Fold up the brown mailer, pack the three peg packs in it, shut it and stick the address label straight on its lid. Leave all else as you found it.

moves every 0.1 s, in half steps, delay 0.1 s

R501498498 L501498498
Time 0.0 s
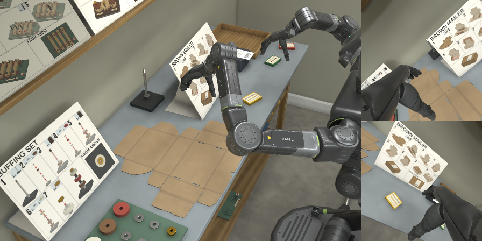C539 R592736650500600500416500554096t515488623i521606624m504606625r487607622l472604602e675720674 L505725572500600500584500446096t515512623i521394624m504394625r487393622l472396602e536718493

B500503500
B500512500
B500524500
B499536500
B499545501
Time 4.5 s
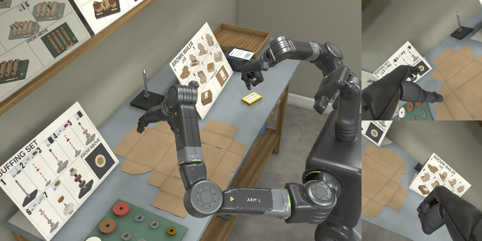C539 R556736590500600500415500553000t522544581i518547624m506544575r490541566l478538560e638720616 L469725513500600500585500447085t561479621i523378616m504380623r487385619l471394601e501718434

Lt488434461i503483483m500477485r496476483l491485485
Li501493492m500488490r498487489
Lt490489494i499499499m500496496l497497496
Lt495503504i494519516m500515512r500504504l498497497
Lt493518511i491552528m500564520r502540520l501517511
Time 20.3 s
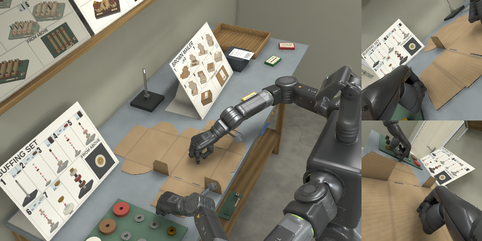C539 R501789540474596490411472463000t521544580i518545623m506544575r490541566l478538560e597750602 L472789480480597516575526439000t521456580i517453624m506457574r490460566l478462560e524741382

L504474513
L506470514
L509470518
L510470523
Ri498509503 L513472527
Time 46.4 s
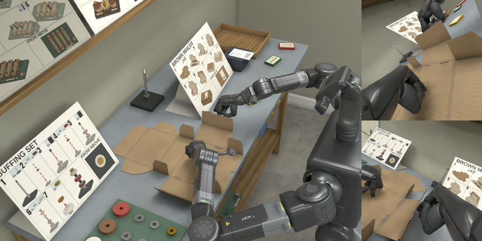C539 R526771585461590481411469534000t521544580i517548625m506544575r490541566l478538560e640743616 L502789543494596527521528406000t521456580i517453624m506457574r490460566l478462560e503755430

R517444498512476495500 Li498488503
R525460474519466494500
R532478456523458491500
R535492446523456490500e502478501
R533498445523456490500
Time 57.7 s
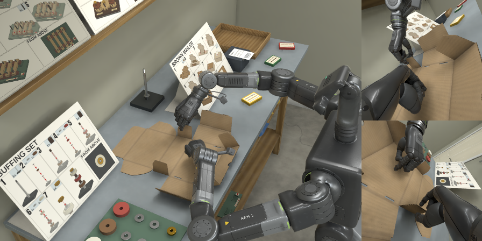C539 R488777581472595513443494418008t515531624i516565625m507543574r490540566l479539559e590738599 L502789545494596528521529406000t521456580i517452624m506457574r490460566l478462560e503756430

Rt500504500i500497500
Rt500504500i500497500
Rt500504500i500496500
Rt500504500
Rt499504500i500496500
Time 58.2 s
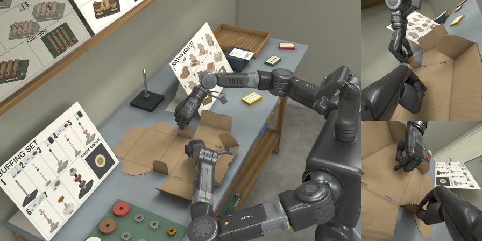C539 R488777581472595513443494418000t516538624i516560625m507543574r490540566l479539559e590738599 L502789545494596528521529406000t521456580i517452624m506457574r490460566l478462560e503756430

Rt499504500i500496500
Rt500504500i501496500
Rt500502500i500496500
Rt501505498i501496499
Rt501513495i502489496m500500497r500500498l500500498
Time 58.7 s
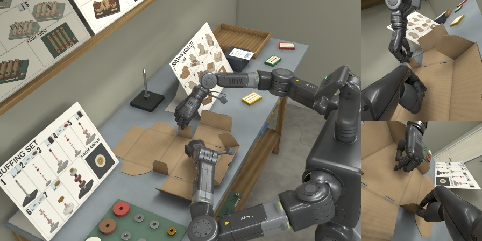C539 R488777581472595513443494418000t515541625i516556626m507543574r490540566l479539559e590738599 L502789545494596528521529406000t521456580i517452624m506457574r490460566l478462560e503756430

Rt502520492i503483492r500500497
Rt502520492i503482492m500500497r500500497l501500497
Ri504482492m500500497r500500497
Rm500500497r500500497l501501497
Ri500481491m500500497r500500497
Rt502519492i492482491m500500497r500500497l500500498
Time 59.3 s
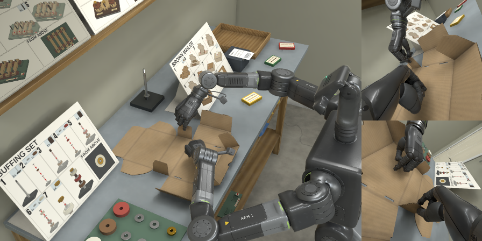C539 R488777581472595513443494418000t516543624i528553625m507544569r490540561l479539556e590738599 L502789545494596528521529406000t521456580i517453624m506457574r490460566l478462560e503756430

Rm500500497r500501497l500500498
Rt507519492i502482492m500500497l500500498
hold
Rt508520492i503483493m500501498r500501498l500501499
R499494502
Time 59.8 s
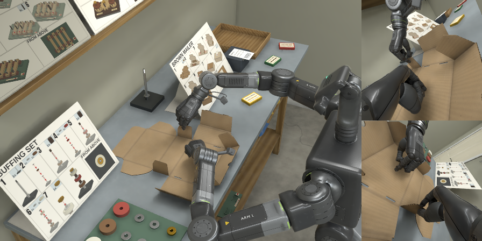C539 R489777581472595513443494418000t513543624i517555625m507544565r490541558l479540552e590738599 L502789545494596528521529406000t521456580i517452624m506457574r490460566l478462560e503756430

R506490497
R518486491t505518492i498480491m500501499r499501499l500501499e516488513
R527484487
R531482484 Li502512494
R532482483t506519492i499480490r500501500
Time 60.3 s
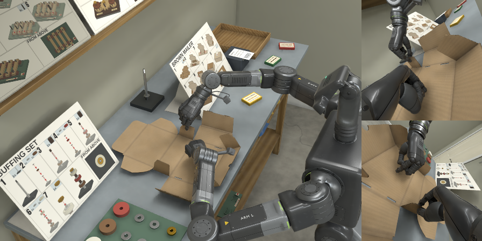C539 R492776579472595513443494418000t515544624i521555626m507545563r490542556l478542551e593737601 L502789545494596528521528406000t521456580i518458622m506457574r490460566l478462560e503756430

R534482482
R537486481 Li500504498
R540486480t507520491i502482492
R540496480
R538508479 Li500499501
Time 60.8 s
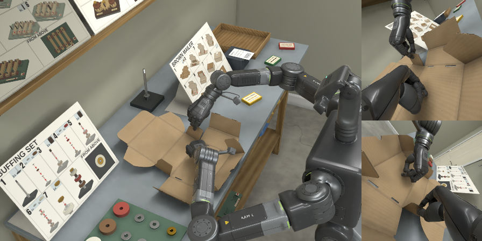C539 R502774575472595513443494418000t515543624i516555625m507546563r490543556l478542551e600736606 L503789544495596527521527406000t521457580i521469615m506457574r490460566l478462560e503755430

R536518478e529504513 Li499497502
R535524480e526504511 Li499496504
R533534484e522510509 Li498491506
R531546484e519518507 Li499494505
R521544491t508517492i503481492e512518504 Li498489506
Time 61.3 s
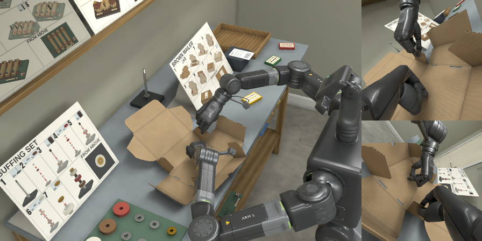C539 R509776571470594513442493419000t515544624i516556625m507546563r490543556l478542551e608736610 L503790543495596526521526406000t521458581i521470615m506457574r490460566l478462560e503755430

Re502512501 Li498492505
R504530500t502517493
Li497487508
Li497488507
R505526498501502494500 Li496485508
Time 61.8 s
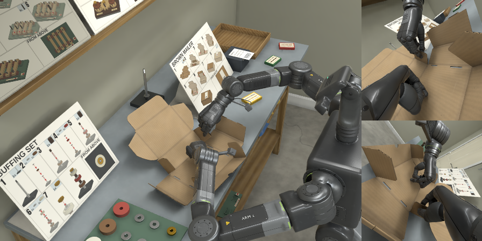C539 R511777570470594513443493418000t514545623i516557626m507546563r490543556l478542551e609738610 L503790543495596526521526406000t521457581i521470615m506457574r490460566l478462560e503755430

R511516492501506494500 Li497487507
R516506486500510496500 Li497485508
R518498482500512496500 Li496484509
R520492479499512497500 Li496483510
R525492474499512497500 Li496482510
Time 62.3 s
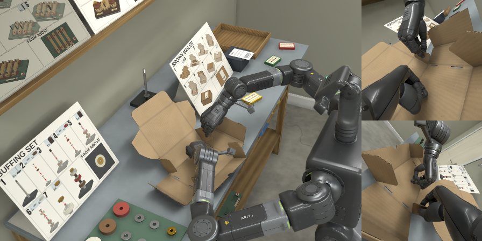C539 R514777568472595516436494423000t514544624i516557626m507546563r490543556l478542551e611736611 L503790544495597526521526406000t521457580i521471614m506457574r490460566l478462560e503755430

R526498473499512497500t504519492
R523508474498512499500 Li496481510
R522516475500512500500e508498502 Li495480511
R522524475501512498500e505502503 Li495479511
R519524481499510497500e502506501
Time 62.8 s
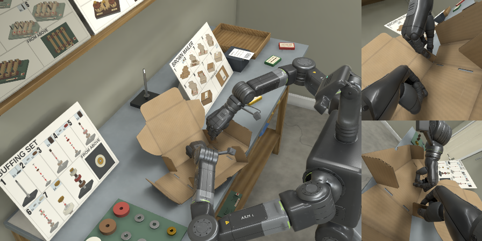C539 R519778563474595519428494431000t513544624i516556626m507546563r490543556l478542551e614734612 L503790544495597526521526406000t521456580i521469615m506457574r490460566l478462560e503755430

R513520489497506496500e500508500
Rt508519492e498506499 Li495480509
Li495479510
R502516496 Li495478510
R505512496498502495500t510520492m500499501
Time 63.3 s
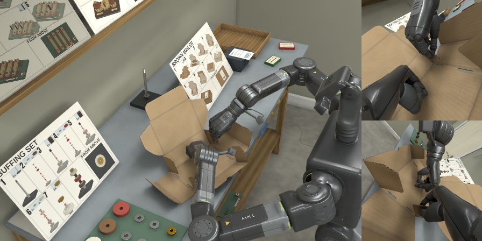C539 R521779561474594520425493434000t511544624i516556625m507546562r490543556l478542551e614735613 L503789543495596526521526406000t521456580i520468616m506457574r490460566l478462560e503755430

R510500494498506495500 Li495479509
R514492490498510495500 Li495477510
R518494482499512497500 Li495476510
R521502477498512499500 Li494475510
R519514476498512499500 Li494475510
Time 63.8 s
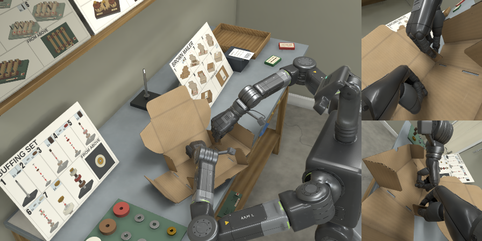C539 R523778560477595522420494441000t513544624i516556626m507545563r490543556l478542551e614734613 L503790544495597526521526406000t521456580i520467616m506457574r490460566l478462560e503755430

R516518479498510499500 Li495476510
R510516485499506497500
Li495478509
Li495479509
Rt509520491i503482492 Li495480509
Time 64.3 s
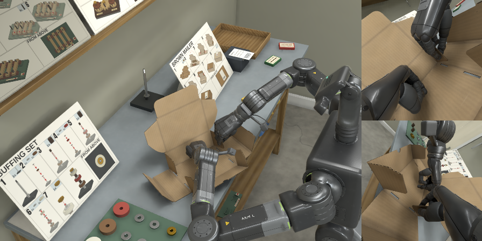C539 R526780558478595523416493447000t512544624i516556626m507545562r490543556l478542551e614735612 L503789543495596526521526406000t521456580i520463618m506457574r490460566l478462560e503755430

Rt510524488i504478490 L496522500i495481508
Rt511533481i506469483m500500501 L497514496i496481508
R500506496499498497500t511534480i507468482 L498506495
R495506502499490497500t511534480i507467482 L494504499499490502500
R487506511499484497500e501496498 L489506503500482500500i496485505
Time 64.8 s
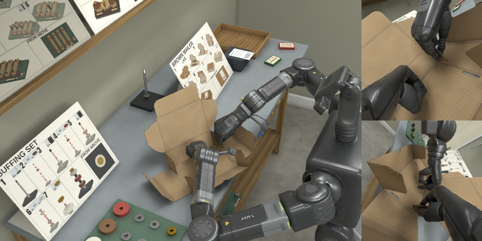C539 R525780558478595523416494446000t513545624i516556625m507546562r490543556l478542551e614735612 L503789543495597525521526406000t521456580i518455622m506457574r490460566l478462560e503755430

R483508520499480497500i507468482e503496499 L488506505500480500500i498492503
R478512525499480497500 L488506505499480502500i498495502
R476512524499480497500 L488506505499480502500i499500500
R475514526501480498500 L488506505500478500500i500502499
R475514526501480498500 L488506505498478499500i500504499
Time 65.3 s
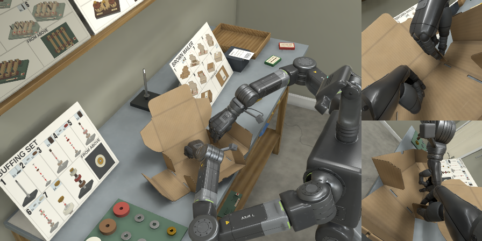C539 R520779562475595518427494432000t516544624i516556625m507546563r490543556l478542551e614734612 L500789544490596525537527411000t521456580i516446626m506457574r490460566l478462560e503757432

R475516526501480498500 L488506505498480499500i500505498
R474516525500480500500 L489506503498480499500i501507498
R475516523500480500500 L489506503498478499500i501508497e500504518
R473518522501480498500 L489506503498478499500i501508497
R473518522503480499500e476514490 L489506503498480499500i501508497
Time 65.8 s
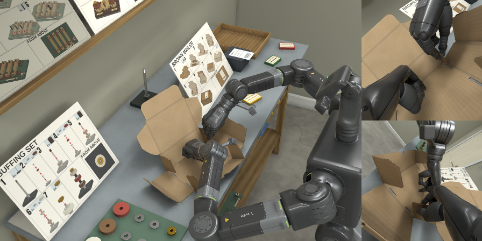C539 R514779566472595513441493420000t518545624i516556625m507546563r490543556l478542551e611736611 L498789546486596522553527420000t521456580i517450625m506457574r490460566l478462560e504759437

R473520522503480499500t504534480e474514489 L490508502498480499500i501508497
R475520521501480498500e474516489 L490508502498480499500i501508497
R483522516e482516491 L493516501i501506498
Rt500532481i507466480e493512496 L496524500497494501500i501506497
R495526509 L497526496i501506497
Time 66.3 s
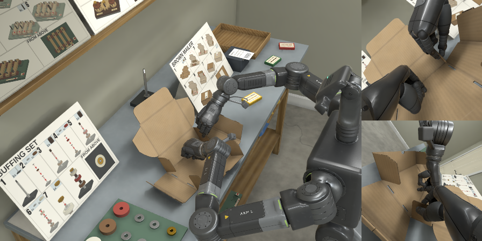C539 R509778569470595509453493412000t520546623i516556626m507546563r490543556l478542551e606738609 L496789547482596521564527428000t521456580i518457622m506457574r490460566l478462560e504761442

L499526497496500498500
L497526496
hold
Rt501530483
Li501505498
R495522509500500491500 Li501506497
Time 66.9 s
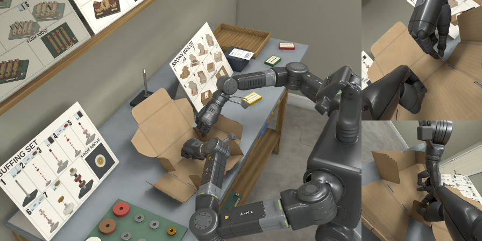C539 R509778569469595509453493412000t519547623i516557626m507546563r490543556l478542551e605738609 L495789547482596521564528428000t521456580i518458622m506457574r490460566l478462560e504761442

R492516511497502480500
R486510513492506473500
R486504513491506470500
R488500514491506470500 L501518494
R489494512492506471500 L501502494
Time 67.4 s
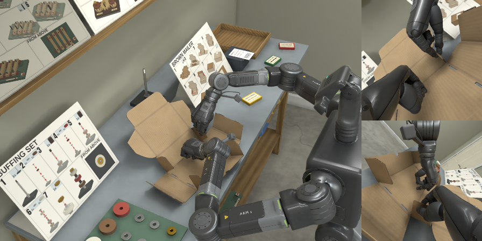C539 R507777571487599503450496414000t519546623i516557626m507545563r490543556l478542551e599736605 L495789547482596521564528428000t521456580i519459621m506457574r490460566l478462560e504761442

R492494507494506477500 L501488494
R497494501 L502472496
R497494501499498497500t502531482 L507466495500510500500i499495503
R491498504499496497500 L517480493500528500500i498491504
R483500507499494497500 L519494490500542500500
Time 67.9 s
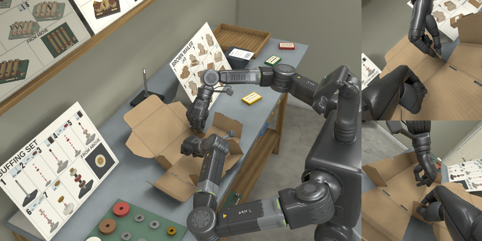C539 R505776573500600499448499415000t519546623i516556626m507545563r490543556l478542551e592734601 L496784546484597520560526425000t521456580i518459622m506457574r490460566l478462560e503759441

R479500509499492497500 L520500488500546500500e497480458
R479500509497492496500 L520498488500546500500i500498501
R479506509497492496500 L522498489500546500500
R486506506499494497500 L517506493500536500500
L511518497i499498501
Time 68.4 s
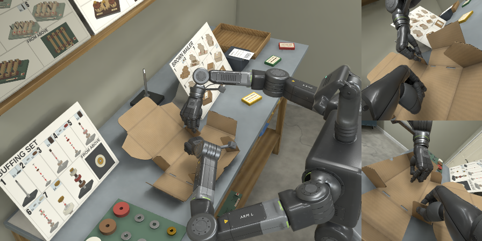C539 R499777575504600497453499412000t519546623i516556626m507545563r490543556l478542551e583734593 L502785543493597525525526407000t521456580i518454624m506457574r490460566l478462560e503754432

L504532500501504498500
L502540501
L500532500
Rt503531482 L502526496i500498501
hold
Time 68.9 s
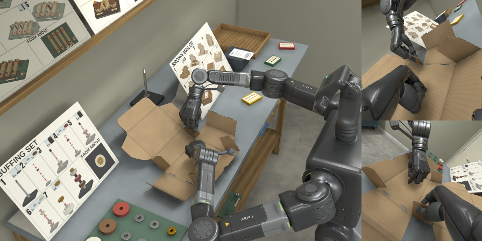C539 R499777575504600497454499411000t519546623i516556626m507545563r490543556l478542551e581734591 L502789544494596527521528406000t521456580i518454624m506457574r490460566l478462560e503756430

Li500498501
Li499497501
hold
hold
R506504497506504510500 Li499496501
R514506491512508520500e559500556
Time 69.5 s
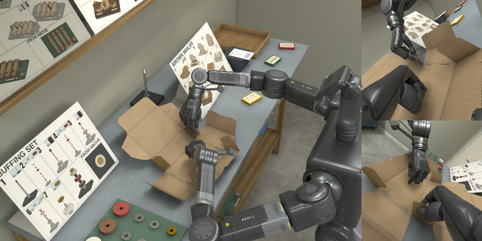C539 R499777575504600498454500411000t519546623i516556626m507545563r490543556l478542551e580734591 L502789544494596528521528406000t521456580i517454624m506457574r490460566l478462560e503757430

R525510491517512524500
R528514490517514527500 Li499496501
R530520491515514528500 L503524499496500500500
R530526491514514525500
R529530492511514522500t505532482
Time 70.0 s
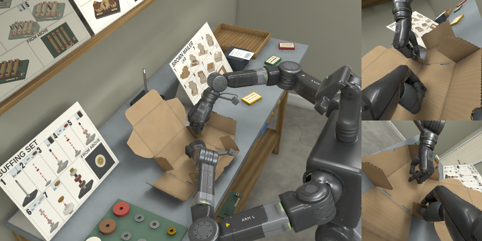C539 R504778572480597513444500417000t517546623i516556626m507546562r490543556l478542551e597734604 L502789543494596528521528406000t521456580i517454624m506457574r490460566l478462560e503757430

R529534492508514520500
R528536494505514516500 Li499496501
R523536494504514513500
R519538494501512507500t507533481i508466481e522506509 Li499496501
R517538498498510504500e517506507
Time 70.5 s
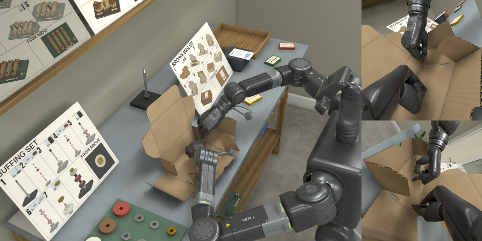C539 R509782570465591524435494424000t517545624i516556626m507546562r490543556l478542551e609734611 L502789543494596528521528406000t521456580i517453624m506457574r490460566l478462560e503757430

R512532499497508501500 Li499495501
R508526502496506498500
Rt509534480i507468481
hold
Rt511534480i507468482 Li499495501
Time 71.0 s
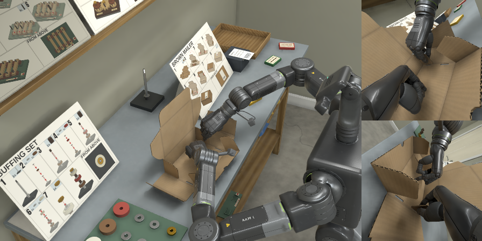C539 R511784569463589525432492427000t515544624i516555625m507546561r490543556l478542551e612735612 L502789543494596528521528406000t521456580i517453624m506457574r490460566l478462560e503757430

hold
L502518496i499494501
R501520503 L502486479497508496500
L503448459501518494500i499494501
R502520501t512535479i507469482m500499502 L503414447507532490500i499496501
R502518501 L508410441511544488500i500499500
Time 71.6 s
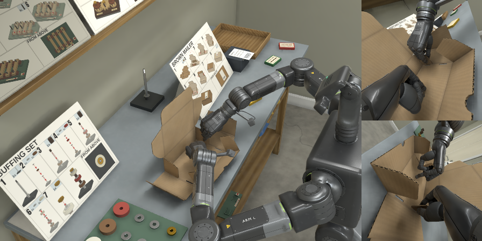C539 R511784569463589525432492427000t516544624i516555625m507546561r490543556l478542551e612735612 L503785539498596528516528405000t521456580i517451625m506457574r490460566l478462560e503754425

L510424429515548485500i500501500
L512444416515550483500i500501500
L512480404514552482500
L513508405513550484500
L510512438510534489500
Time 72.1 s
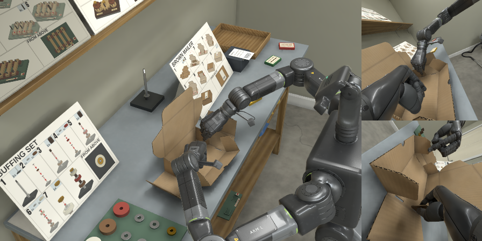C539 R511784569463589525432492427000t516544624i516555625m507546561r490543556l478542551e612735612 L506769519522591535481539410000t521456580i517452624m506457574r490460566l478462560e507750409

L505504478
Rt512535478i507470483 L503500499
hold
hold
hold
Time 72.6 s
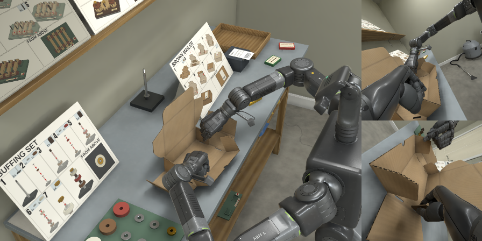C539 R511784569463589525432492427000t517544624i516555625m507546561r490543556l478542551e612735612 L508770511531588535469544416000t521456580i517453624m506457574r490460566l478462560e510753405

hold
Rt513535479 L501500503
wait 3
Lt502498501i499494502m500500501
Lt514486507i498468505m499501515r500501506l500500501
Lt526472508i501436496m497471545r499494531l499501513
Rt514536478i507471484 Lt530461502i506419476m497419544r495453553l492479539
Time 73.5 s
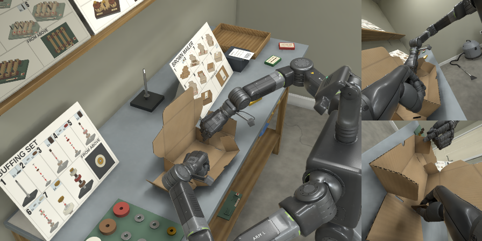C539 R511784569463589525432492427000t517544624i516555625m507546561r490543556l478542551e612735612 L508771511532588535469544416000t525452583i516442627m506458578r490460568l478462560e510753405

Lt522458490i510438470m499399513r493402528l484435536
Lt510467483i509470478m501426485r494410501l483422512
Li505491491l489440486
Lt500493493i502497496m500490491l498474484
Lt497497499i501497496m500494494r500492493l500491492
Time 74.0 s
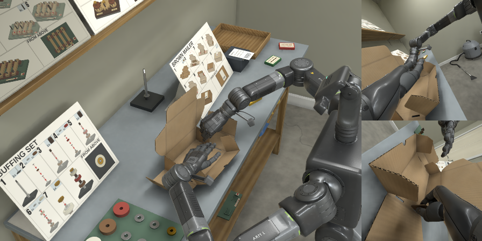C539 R511784569463590525432492427000t519544624i516555625m507546560r490543556l478542551e612735612 L508771511532588535469544416027t559399575i526359600m504354609r483364606l460386594e510753405

L498516504r500494494
L493544510t497499501m500497497r500496495
L490566515e501522512
L489572517t501500500
L492564511
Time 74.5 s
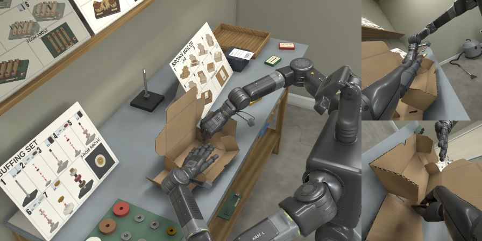C539 R511784569463590525432492427000t519544624i516555625m507546560r490543556l478542551e612735612 L506778513532588535470544416029t556396574i527356596m504347602r483356598l460377586e510756407

L497544505t499500500
L499526502t497499500
Lt496499500
L497508505t498499500
L488504514
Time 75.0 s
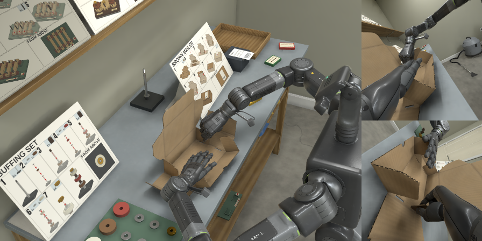C539 R511784569463589525432492427000t518543624i516555625m507546561r490543556l478542551e612735612 L505788514531588535469544416029t555396574i527356596m504347602r483356597l460377586e510760408

L478502520
L475504523t499500501
L475506521t500501501
L475510521
L475512521t499500500
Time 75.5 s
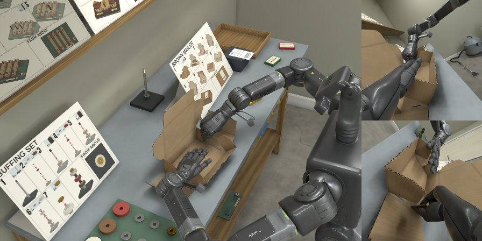C539 R511784569463589525432493427000t518543624i516555625m507546561r490543556l478542551e612735612 L500787518531589535469544415029t556396574i527356596m504347602r483356597l460377586e508760414

L477516522
Ri506472485 L477518522e494504529
L478522520t498499500
L480524517
L483524516
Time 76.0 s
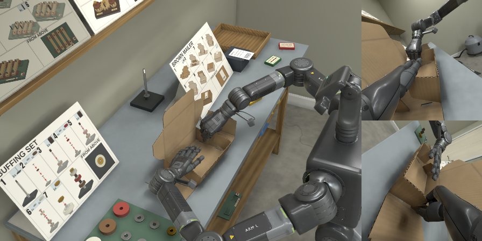C539 R511784569463589525432493427000t518543624i516555625m507546561r490543556l478542551e612735612 L494789524531589534470543415029t555396574i527356596m504347602r483356597l460377586e506761422

L489522512
Lt501501500
Lt502501500
hold
Lt503501501
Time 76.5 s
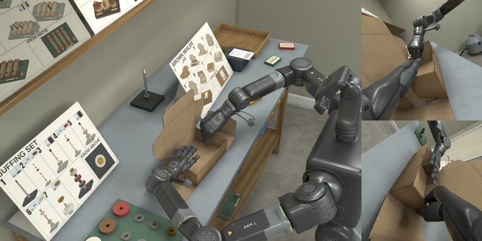C539 R511784569463589525432493427000t518543624i516555625m507546561r490543556l478542551e612735612 L491791526532589534470543415028t553395574i527356596m504347602r483356597l460377586e506762426

R503514504t507520491i503485494m500499501
R503510504t501500500i500499500m500500501
R503504504t500499500i499501500 Lt501501500
R503498504t501499500i499501500 Lt502501500
R504478500t501499499i500502499 Lt502501500
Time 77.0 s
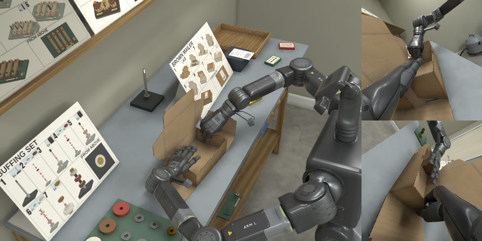C539 R511784569464590525432493427000t517541625i516556626m507547561r490543556l478542551e612735612 L491791527532589534469543415029t555396575i527356596m504347602r483356597l460377586e506762426

R510446494t501498499i500503499
R514418490t499489499i499509499m500500502r500498503l500499504
R515412488t498488500i499509500m500499504l500499503
R517412493493512505500t497492501i499506501m500498506r500498506l501498506e517460502 Lt501500500
R518412500482530513500t498492501i500507501m499498508r500500504
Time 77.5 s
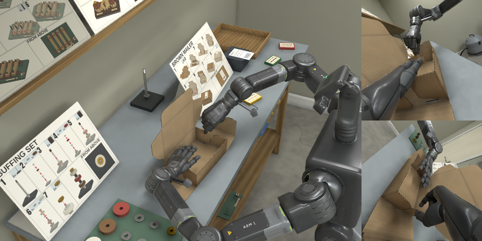C539 R513770568465590524431492428008t517532624i515565625m507546564r490541558l478541554e614729612 L491791527531589534469543415029t556396575i527356596m504347602r483356597l460377586e506762426

R527418517472544519500t499489500i500511500r500500503l500500503
R541432535468548522500t500487500i500512500m500501503r500500502l500500502
R548452555470550523500i500507500m500500502r500500502 Lt501500500
R555478567470550523500t500495500m500499503r500500502
R556504570470550523500r500500502l501500501 Lt499500500
